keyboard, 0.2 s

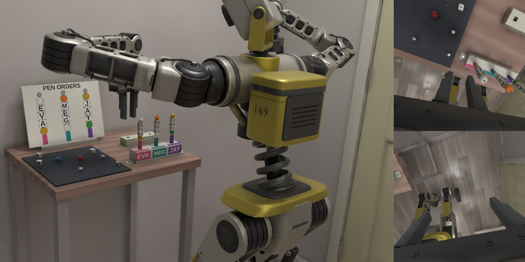R 246 229 1543, 0 100 0, 79 0 61, 110. L -186 344 1316, 0 100 0, 67 -1 74, 25. Base. Camera 501, 2 28 96, 100 -6 0

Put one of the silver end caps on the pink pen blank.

L> a17 f36 s15 q3
